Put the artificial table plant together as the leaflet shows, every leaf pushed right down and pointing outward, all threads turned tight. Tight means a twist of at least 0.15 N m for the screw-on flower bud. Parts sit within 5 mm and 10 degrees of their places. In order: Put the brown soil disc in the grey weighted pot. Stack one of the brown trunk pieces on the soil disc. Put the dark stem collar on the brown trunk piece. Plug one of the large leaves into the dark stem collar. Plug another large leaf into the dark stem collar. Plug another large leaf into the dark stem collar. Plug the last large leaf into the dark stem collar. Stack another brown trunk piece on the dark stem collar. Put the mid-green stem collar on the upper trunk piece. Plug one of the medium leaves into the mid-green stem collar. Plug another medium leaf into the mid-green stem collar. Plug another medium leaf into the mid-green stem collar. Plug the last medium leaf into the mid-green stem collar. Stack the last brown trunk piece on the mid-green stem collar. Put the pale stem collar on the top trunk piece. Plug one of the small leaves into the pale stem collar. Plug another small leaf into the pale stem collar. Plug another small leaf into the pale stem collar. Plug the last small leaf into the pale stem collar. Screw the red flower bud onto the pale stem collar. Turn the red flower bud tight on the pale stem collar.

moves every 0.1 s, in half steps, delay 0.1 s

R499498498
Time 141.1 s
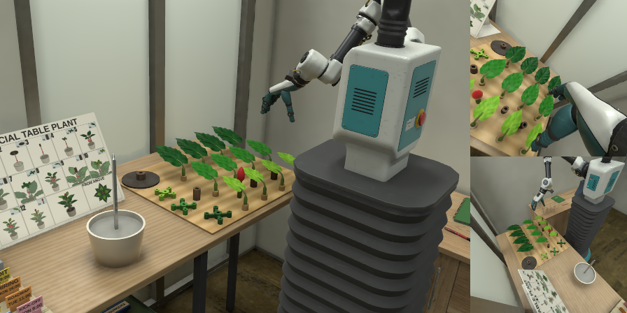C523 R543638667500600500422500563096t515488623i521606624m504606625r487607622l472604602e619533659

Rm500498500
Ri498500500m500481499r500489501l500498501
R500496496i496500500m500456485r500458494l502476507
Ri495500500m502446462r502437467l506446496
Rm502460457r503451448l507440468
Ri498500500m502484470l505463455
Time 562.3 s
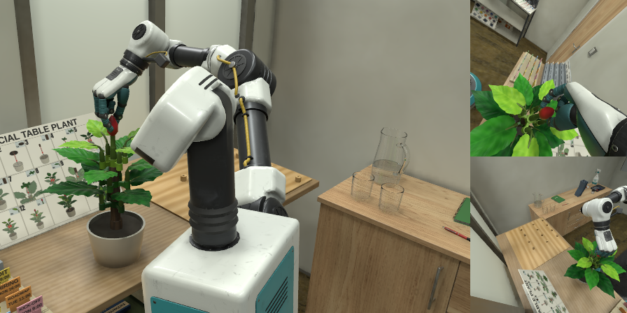C523 R431608544499600501419499441001t500536624i529559624m507545569r490541562l478540556e509566510

Rt509505500i496495498
Rt510505499i495495498
Rt510505498i494495497
Rt511506498i493494497
Rt512507497i493493497
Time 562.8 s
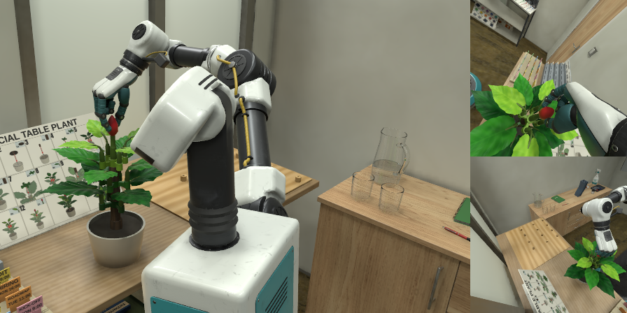C523 R431608544499600501419499441006t505532624i524563625m507545569r490541562l478540556e509566510

Rt512509497i494492497
Ri496491498
Rt508511497
Rt504500500i499501500
Rt503496500i499504500
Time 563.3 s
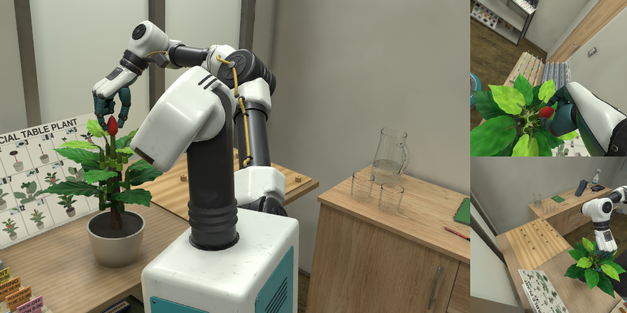C523 R431608544498600501419499441011t514529624i515566625m507545569r490541562l478540556e509566510

Rt501496499
Rt495498499i505502499
Rt487502500i511498500
Rt484506500i515494499
Rt487508500i511492500
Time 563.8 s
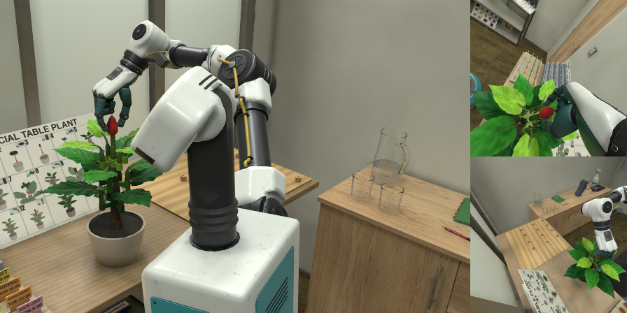C523 R431608544499600501419499441015t507527624i523569625m507545569r490541562l478540556e509566510

Rt496509500i504492499
Rt504510500i497491499
Rt508511499i494490498
Rt509507500i495493499
Rt509506499
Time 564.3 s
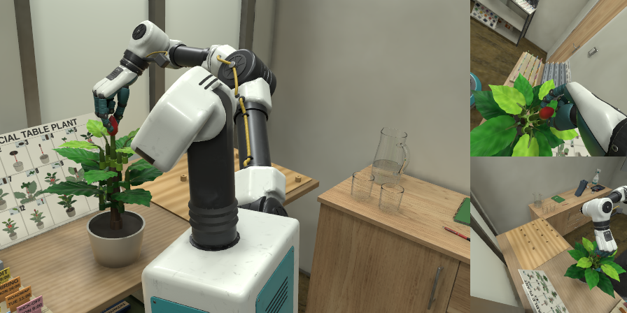C523 R431608544499600501419499441002t500535624i529559625m507545569r490541562l478540556e509566510

Rt510506499i495494497
Rt511506498i495494497
Rt512507498i494495497
Rt512508497i493494497
Rt512509497i493493497
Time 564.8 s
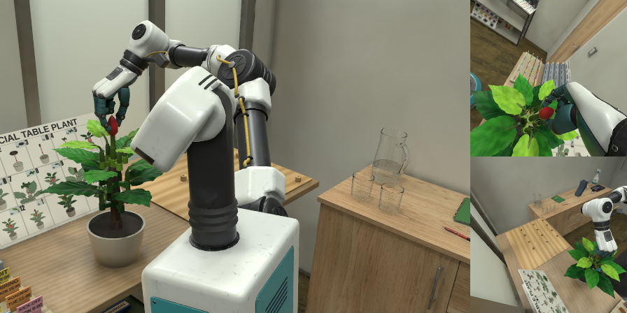C523 R431608544499600501419499441008t506531624i523563625m507545569r490541562l478540556e509566510

Rt510510497i494491497
Rt508511497
Rt504501500i498500500
Rt502498499i499503500
Rt502496500i500504500
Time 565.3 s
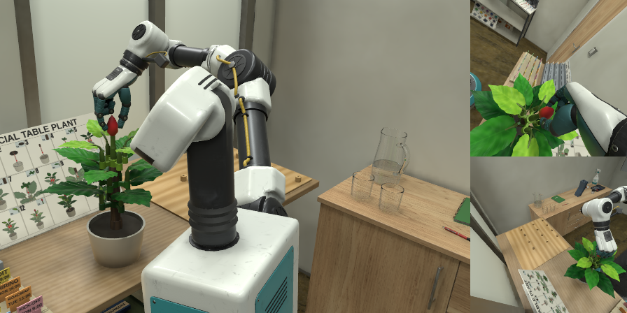C523 R431608544499600501419499441012t515529625i515566625m507545569r490541562l478540556e509566510

Rt498497500i503503500
Rt490500500i509500500
Rt485505500i514495500
Rt485508500i513492500
Rt493508499i507492499
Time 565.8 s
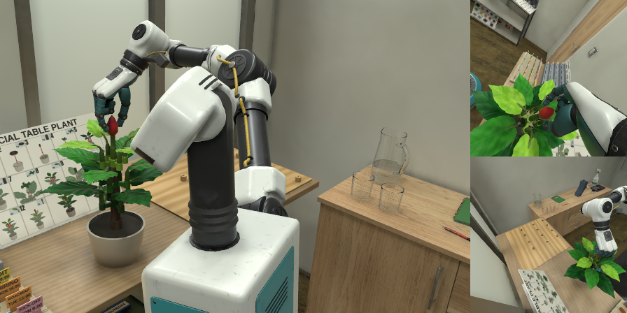C523 R431608544499600501419499441015t507527624i524569625m507545569r490541562l478540556e509566510

Rt501509499i499492498
Rt507510499i495490498
Rt508510499i494491498
Rt509507500i496494499
Rt510506499i496495498
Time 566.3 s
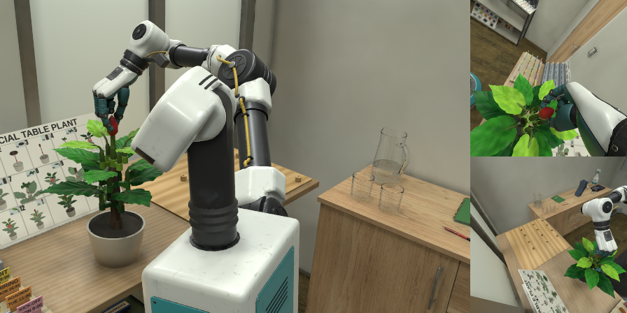C523 R431608544499600501419499441002t501535624i528559625m507545569r490541562l478540556e509566510

Rt510506499i495495498
Rt511507498i494495497
Rt511507497i493494497
Rt512509497i493493497
Rt511510497i494492497
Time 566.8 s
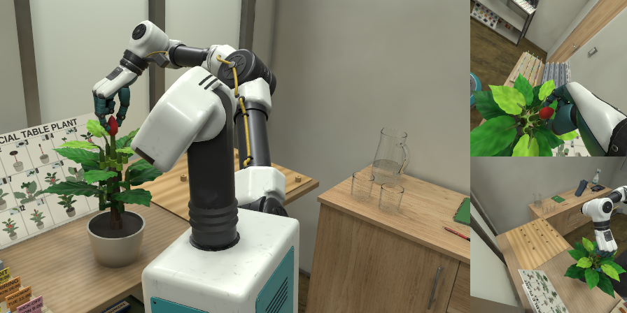C523 R431608544499600501419499441009t507530624i521564625m507545569r490541562l478540556e509566510

Rt510511497
Ri499490498
Rt504499499i499502500
Rt502496500i499504500
Rt500496500i500504500
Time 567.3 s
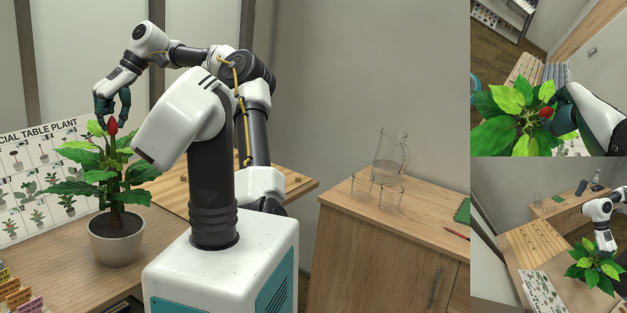C523 R431608544499600501419499441013t516528624i515568625m507545569r490541562l478540556e509566510

Rt493498500i506501500
Rt486503500i512497500
Rt484507500i515493500
Rt489509500i510492500
Rt498509499i503492499
